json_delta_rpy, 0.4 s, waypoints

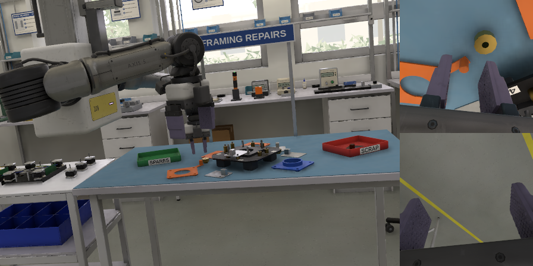R 470 -400 257, 0 0 -100, 47 88 0, 94. L 336 252 61, 0 -1 -100, 97 24 0, 34. Base. Camera 679 -1313 412, -20 96 -18, 98 19 -12

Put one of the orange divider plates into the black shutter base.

{"right": {"position": {"x": 0.0, "y": 0.0, "z": -0.2}}, "left": {"position": {"x": 5.7, "y": -19.3, "z": -32.0}, "rotation": {"roll": 0.0, "pitch": 0.0, "yaw": 0.1}}, "base": {"forward": -0.1, "left": -0.1, "turn_left": 0.0}}
